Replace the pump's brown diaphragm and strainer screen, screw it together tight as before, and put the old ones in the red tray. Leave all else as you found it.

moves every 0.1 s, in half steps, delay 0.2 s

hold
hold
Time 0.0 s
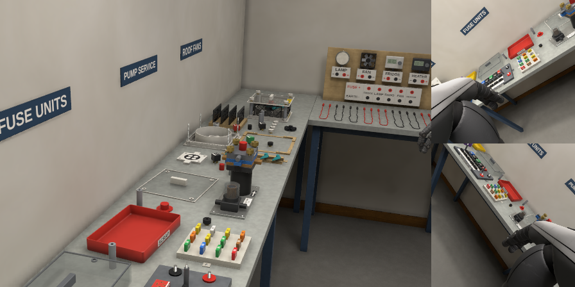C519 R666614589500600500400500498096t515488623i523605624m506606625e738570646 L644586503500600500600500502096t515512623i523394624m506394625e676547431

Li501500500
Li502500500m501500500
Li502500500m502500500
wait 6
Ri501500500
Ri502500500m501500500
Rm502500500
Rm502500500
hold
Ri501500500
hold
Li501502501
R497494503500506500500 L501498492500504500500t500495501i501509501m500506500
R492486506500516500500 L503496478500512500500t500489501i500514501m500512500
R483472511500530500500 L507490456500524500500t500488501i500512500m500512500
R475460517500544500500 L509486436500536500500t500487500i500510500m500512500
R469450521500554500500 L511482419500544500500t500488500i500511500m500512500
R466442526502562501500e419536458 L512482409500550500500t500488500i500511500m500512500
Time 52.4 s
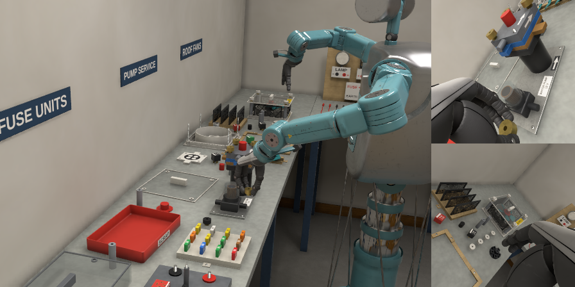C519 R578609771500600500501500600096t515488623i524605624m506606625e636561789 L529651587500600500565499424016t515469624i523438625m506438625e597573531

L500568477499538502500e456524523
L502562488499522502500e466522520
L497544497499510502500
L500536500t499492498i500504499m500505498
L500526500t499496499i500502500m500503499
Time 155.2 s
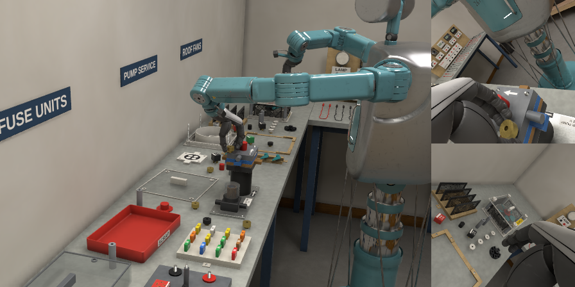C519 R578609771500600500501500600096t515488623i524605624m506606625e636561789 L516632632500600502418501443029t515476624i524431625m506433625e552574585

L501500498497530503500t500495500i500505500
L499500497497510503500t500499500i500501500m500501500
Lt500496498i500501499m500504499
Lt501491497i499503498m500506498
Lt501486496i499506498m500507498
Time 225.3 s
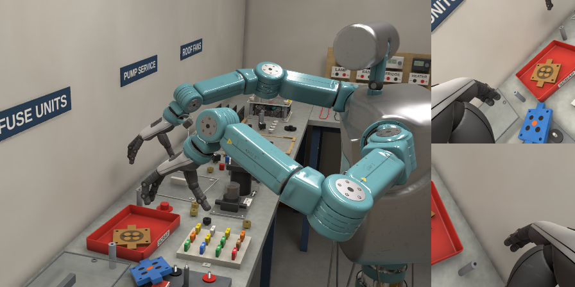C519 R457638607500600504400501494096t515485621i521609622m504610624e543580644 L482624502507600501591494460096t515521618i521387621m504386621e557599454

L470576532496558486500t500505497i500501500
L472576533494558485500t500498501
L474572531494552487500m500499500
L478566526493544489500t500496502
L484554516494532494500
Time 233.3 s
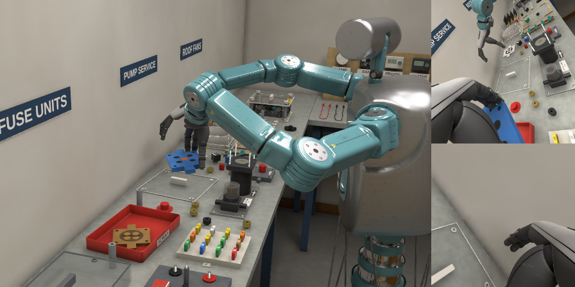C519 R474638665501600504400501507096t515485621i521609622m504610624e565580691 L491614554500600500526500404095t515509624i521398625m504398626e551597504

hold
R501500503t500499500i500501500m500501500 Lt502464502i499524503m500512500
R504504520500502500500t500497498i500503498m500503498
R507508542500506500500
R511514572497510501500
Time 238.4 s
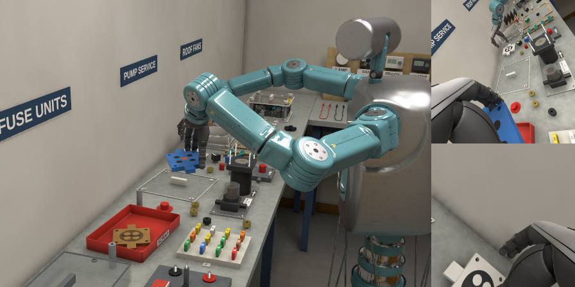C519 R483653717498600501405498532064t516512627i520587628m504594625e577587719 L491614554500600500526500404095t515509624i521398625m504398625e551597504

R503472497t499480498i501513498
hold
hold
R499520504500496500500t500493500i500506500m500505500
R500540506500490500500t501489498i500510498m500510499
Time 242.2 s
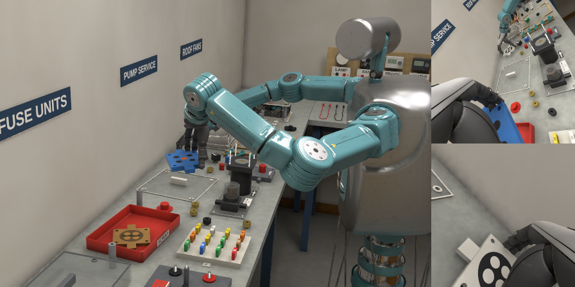C519 R483672719499600500402499521095t516491624i521600625m504601626e576600717 L491614554500600500526500404095t514509624i521399625m504398625e551597504

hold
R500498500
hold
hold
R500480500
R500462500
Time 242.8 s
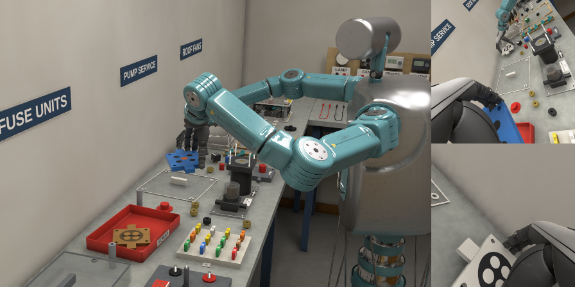C519 R483668719499600500402499521095t516491624i521600625m504601626e576597718 L491614554500600500526500404095t514509624i521399625m504398625e551597504

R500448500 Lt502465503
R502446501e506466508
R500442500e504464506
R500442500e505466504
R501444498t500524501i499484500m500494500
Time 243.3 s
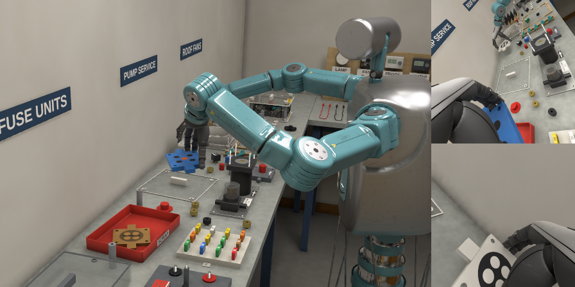C519 R483657719499600500402498521095t516491624i521600625m504601626e578592720 L491614554500600500526500404095t515509624i521399625m504399625e551597504

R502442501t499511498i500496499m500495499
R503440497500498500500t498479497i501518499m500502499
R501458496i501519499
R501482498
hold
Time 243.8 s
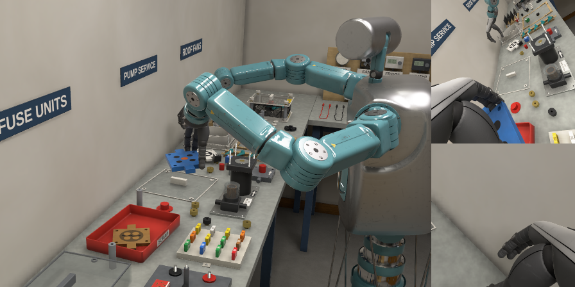C519 R483641718498600500402498520065t515511627i521588627m504594626e579584721 L491614554500600500526500404095t515509624i521399625m504399625e551597504

hold
R508514503500490500500t500497500i500502500m500502500
R517530506500480500500t500492499i500508499m500508500
R528552512500466500500t500487496i500512497m500513498
R533564514499456502500m500511498
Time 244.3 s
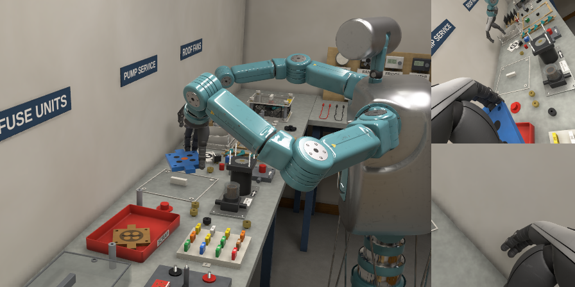C519 R484642719499600500401498515087t515496625i521598626m504597626e580583722 L491614554500600500526500404095t515509624i521399625m504399625e551597504

R537572517499450502500i500505498
R537568517499452502500
R529554514500462500500
R520536509500474500500
R510518501500486500500
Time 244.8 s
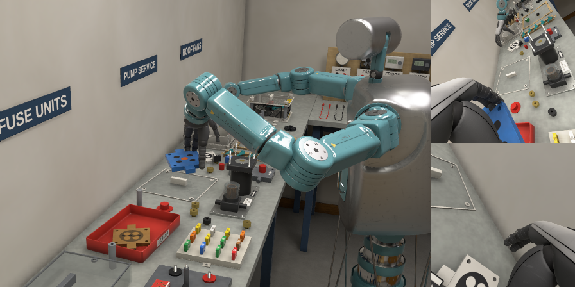C519 R493659722497600499403497476096t515485621i521609623m504610624e587596729 L491614554500600500526500404095t515509624i521399625m504399625e551597504

hold
hold
R500500500
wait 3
R499500502
hold
hold
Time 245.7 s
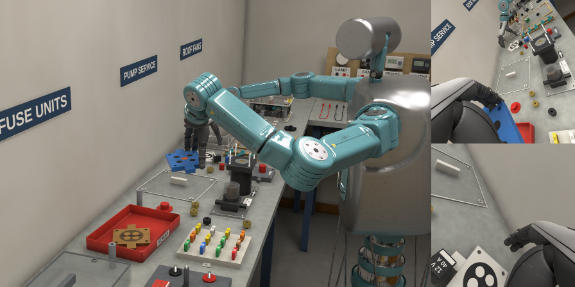C519 R495662723497600499405497468096t515484621i521609622m504610624e588600730 L491614554500600500526500404095t515509624i521399625m504399625e551597504

hold
R500518500
R500534500
R500544500
R500544500t501502502i500497502m500497502e492518491
R500540500t500507503i500492503m500491502
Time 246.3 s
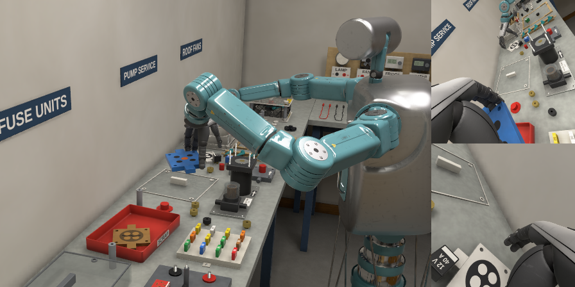C519 R495666723498600499405497468096t515484621i521609622m504610624e587602729 L491614554500600500526500404095t515509624i521399625m504399625e551597504

R500532500t500512503i500488502m500487501
R500520500t500503501i500498501m500499500
Rt500513503i500495502m500498500 Lt500465503i499524503m501511501
R502508501t501526505i499486504m500494501
Rt501535504i499479504m500489501
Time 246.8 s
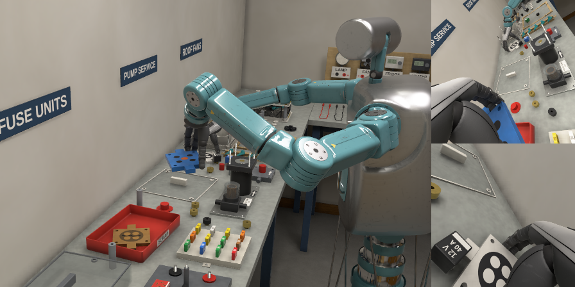C519 R494674723497600499405497468096t515489623i521602625m504602625e586607727 L491613554500600500526500404095t515509624i521399625m504399625e551597504

hold
Rt501536503i499478503m500488500
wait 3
R500506500
R500504500 Lt502465503m499512500
R496500499
R494496498
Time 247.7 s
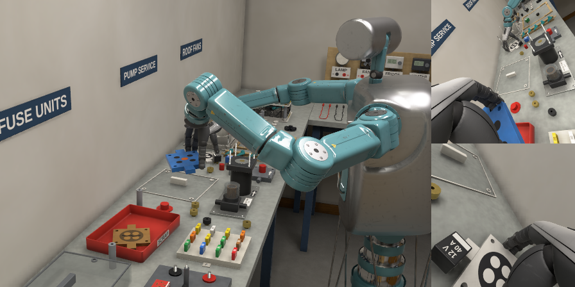C519 R494674723498600499405497468095t515491624i521601626m504601625e586606727 L491614554500600500526500404095t514509624i521399625m505398626e551597504

R492490497
R489484496
R487480495
R485478495
R485476495
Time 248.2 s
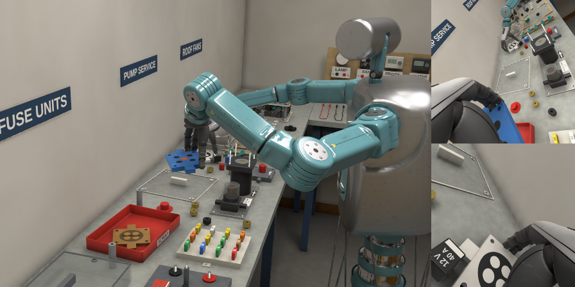C519 R492672722498600499405497468095t515491624i521601626m504601625e585606726 L491614554500600500526500404095t515509624i521399625m504399626e551597504

R485474495
R485472495
R487472495
R487470495
R489470496
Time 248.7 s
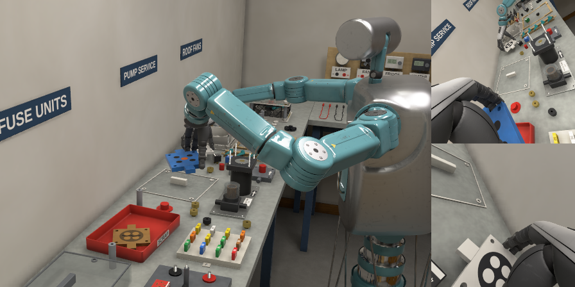C519 R489665721498600499405497468095t515491624i521601626m504601625e581604723 L491614554500600500526500404095t515509624i521399625m504399626e551597504

R491474497
R492476497
R494480498
R498486499
R500492500
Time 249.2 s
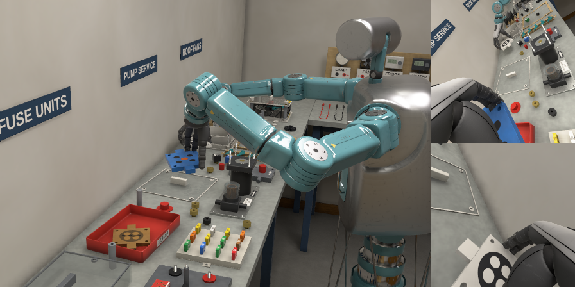C519 R486658720498600499405497468095t515491624i521601626m504601625e579600721 L491614554500600500526500404095t515509624i521399625m504399626e551597504

hold
hold
hold
R500488500
R500476500
R500468500
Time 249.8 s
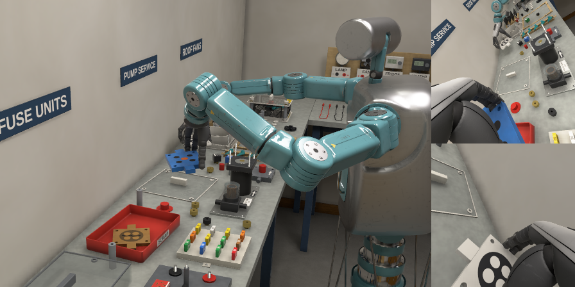C519 R486657720498600499405497468095t515491624i521601626m504601625e579600721 L491614554500600500526500404095t515509624i521399625m504399626e551597504

R501466498
R501462498e501474503
R501456498500498500500e506470502
R504448493500496500500
R506442487500496500500
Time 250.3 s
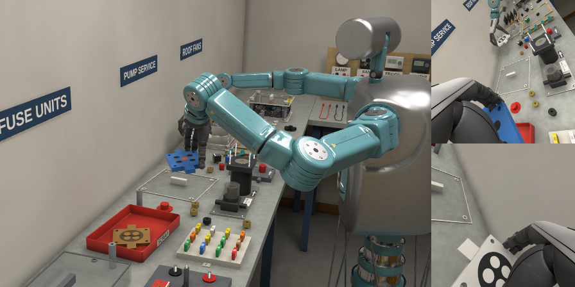C519 R486648720497600499405497468095t515491624i521601626m504601625e580595722 L491613554500600500526500404095t515509624i521399625m504399626e551597504

R508438484500494500500
R512442479500492500500
R514446473500490500500
R515450469500490500500
R519456464500488500500
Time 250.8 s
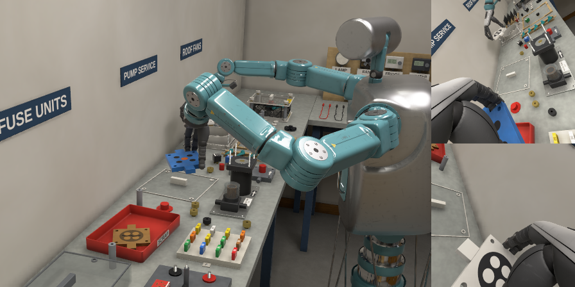C519 R488633716497600499407497462095t515491624i521601626m504601625e582587724 L491614554500600500526500404095t515509624i521399625m504399626e551597504

R520464460498486499500
R522468459498486499500e510480508
R521472458500486500500e511478506
R521476457500484500500
R522480455501484498500
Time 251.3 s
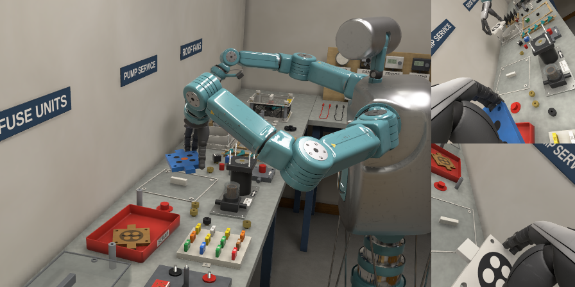C519 R493623706497600499412497452095t515491624i521601626m504601625e585582726 L491614554500600500526500404095t515509624i521399625m504399626e551597504

R524484455501484498500
R524486455498484499500
R524488455498484499500
R522490455500484500500
R523492453500484500500t501535503i500480503m500487501
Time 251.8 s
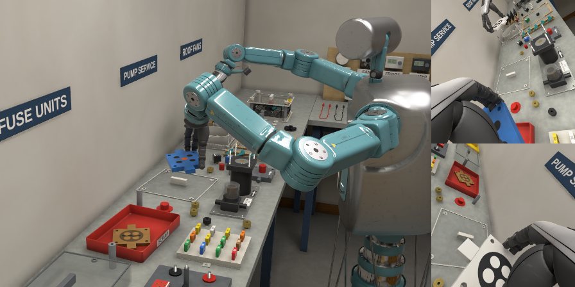C519 R499618694498600498420497440095t515491624i521601626m504601625e587579728 L491614554500600500526500404095t515509624i521399625m504399626e551597504

R523494453498484499500
R524496455498484499500e499490497
R524500455500484500500e497492497
R524500453500484500500e495496496
R523502453498484499500
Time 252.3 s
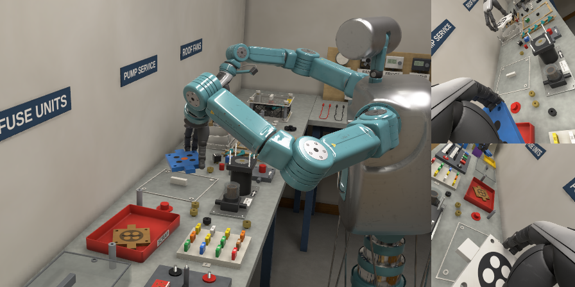C519 R505617682498600498430497429095t515491624i521601626m504601626e587578728 L491613554500600500526500404095t515509624i521399625m504399626e551597504

R522500455498484499500
R524502455500484500500
R524504453501484498500
R523506453501484498500
R523508453500484500500
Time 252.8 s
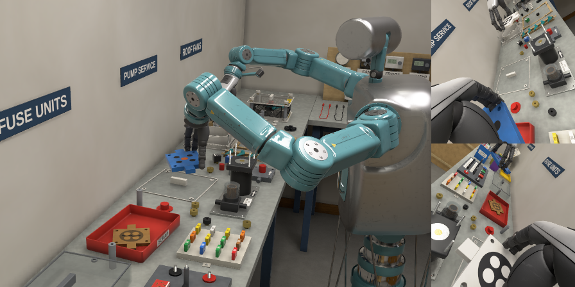C519 R511617670499600498441497419095t515491624i521601626m504601626e586578727 L491614554500600500526500404095t515509624i521399625m504399626e551597504

R522508455500484500500
R524508455498484499500
R522510455498484499500e492498491
R522512455500484500500
R522512455500486500500
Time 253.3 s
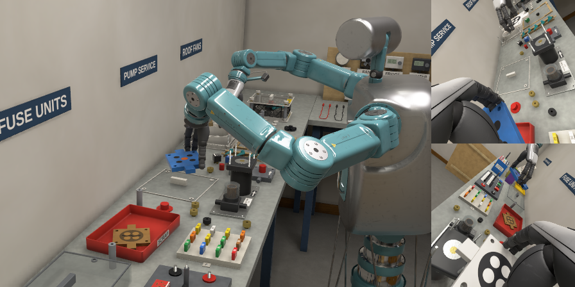C519 R518619658500600497454497411095t515491624i521601626m504601626e584579725 L491614554500600500526500404095t515509624i521399625m504399626e551597504

R524514455500486500500
R523516457500484500500
R521518458500484500500
R517522462500486500500
R515524469500490500500
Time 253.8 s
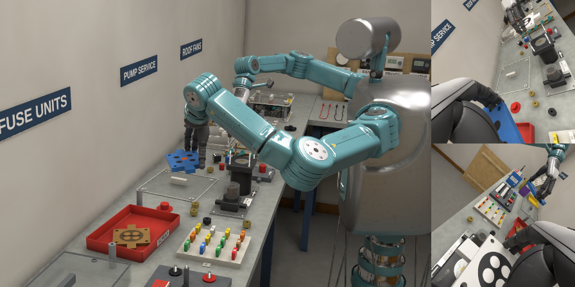C519 R524623646500600498467498406095t515491624i521601626m504601626e581579721 L491614554500600500526500404095t515509624i521399625m504399626e551597504

R512524479500494500500
R506524487500496500500
R504522495
R503514499
hold
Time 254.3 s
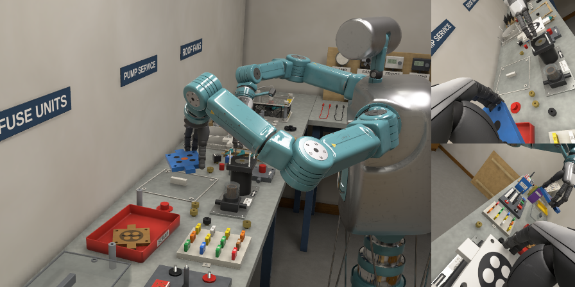C519 R527630640500600498473498404095t515491624i521601626m504601626e578582719 L491614554500600500526500404095t515509624i521399625m504399626e551597504

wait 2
R498500499
R499502497
R501504498 Lt500465503i500525503
R501508498
R500510500e500498500
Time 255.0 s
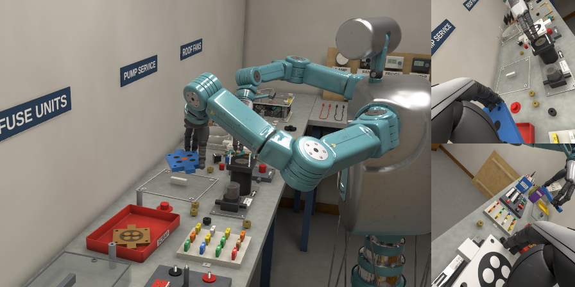C519 R527631639500600498473498404095t515491624i521601626m504601626e577584718 L491614554500600500526500404095t515509624i521399625m504399626e551597504

R500512500
R500510500
R500510500
R500510500
R500510500
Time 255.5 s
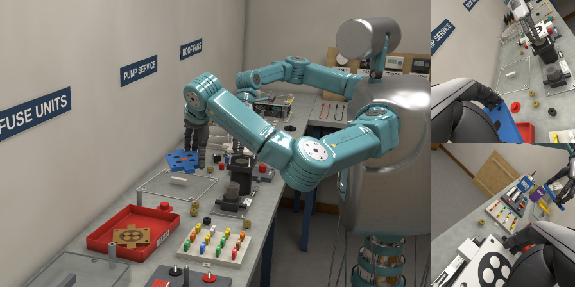C519 R527634639500600498473498404095t515491624i521601626m504601626e577584718 L491614554500600500526500404095t514510624i521399625m504399626e551597504

R500510500
R500512500
R500512500
R500510500
R500510500
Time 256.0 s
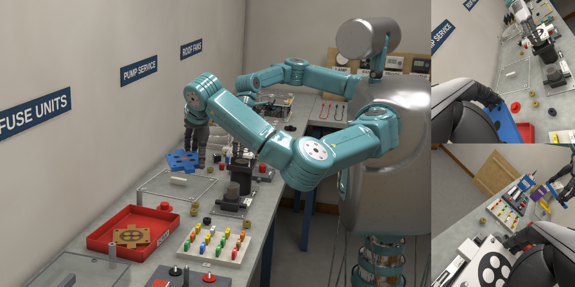C519 R527637639500600498473498404095t515491624i521601626m504601626e577586718 L491614554500600500526500404095t514510624i521399625m504399626e551597504

R502510501 Lt502465503i499524503m500511500
R502510501
R500510500
R500512500
R500512500
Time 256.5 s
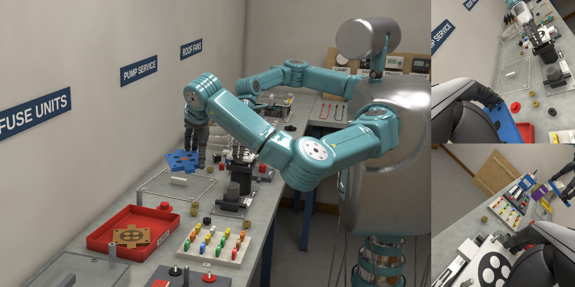C519 R527640639500600498473498404095t515491624i521601626m504601626e577587719 L491614554500600500526500404095t514509624i521399625m504399626e551597504

R500510500
R500510500
R500510500
R500510500
R500508500
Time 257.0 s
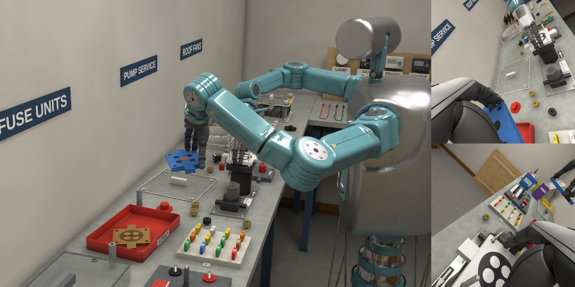C519 R527643639500600498473498404095t515491624i521601626m504601626e577589719 L491614554500600500526500404095t515510624i521399625m504399626e551597504

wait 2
Rt501526504i499485503m501490501
R500498500t500508502i500495501m500497500
Rt500499500i500501500m500501500
Rt500499500
Rt500499500i500501500m500502500
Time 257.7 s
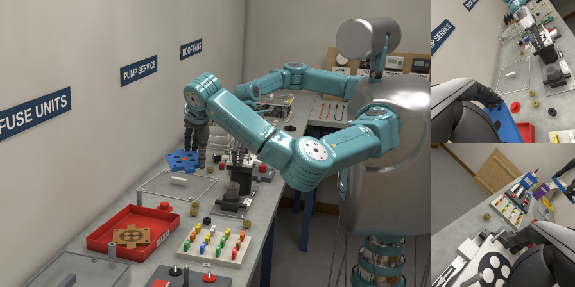C519 R527644639500600498473498404096t515490624i521601626m504601626e577590719 L491614554500600500526500404095t515510624i521399625m504399626e551597504

Rt500499499i500501499m500502500
Rt500496498i500505498m500505499
hold
Rt500497499m500504499
R500490500m500502499
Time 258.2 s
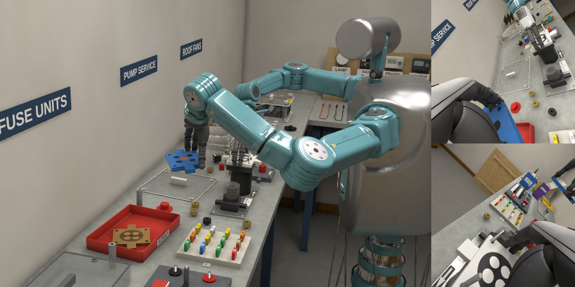C519 R527644639500600498473498404096t515487622i521604624m504605625e577590719 L491614554500600500526500404095t515510624i521399625m504399626e551597504

R500474500e502480501
R500458500t500501500
R500446500
R504440508
R510442520502500501500
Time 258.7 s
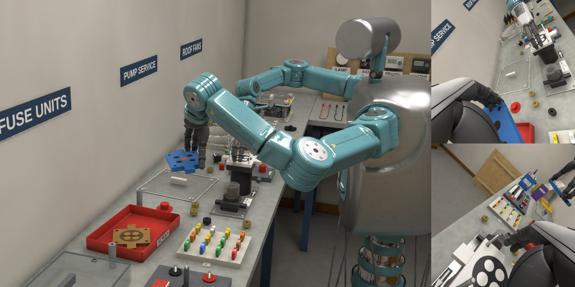C519 R527639639500600498473498404096t515485622i521608623m504609624e577586719 L491614554500600500526500404095t515510624i521399625m504399626e551597504

R514452528
R515468530503500499500
R512482525503500499500e516484514
hold
hold
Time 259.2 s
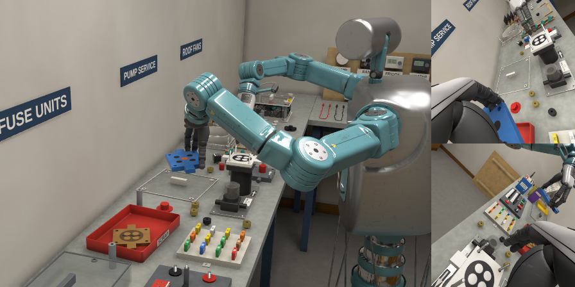C519 R529626644500600499473499404096t515486622i521608623m504609624e581581722 L491614554500600500526500404095t515510624i521399625m504399626e551597504

Lt503465503
hold
hold
hold
Rt500501501i501499501m501499501
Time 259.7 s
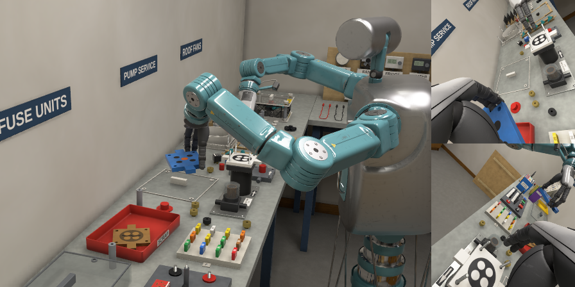C519 R530625646500600500473500404096t515486622i521608623m504609624e582580723 L491614554500600500526500404095t516510624i521399625m504399625e551597504

Ri502498501m502498501
Rt500502501m502498501 Lt500464503
hold
hold
hold
hold
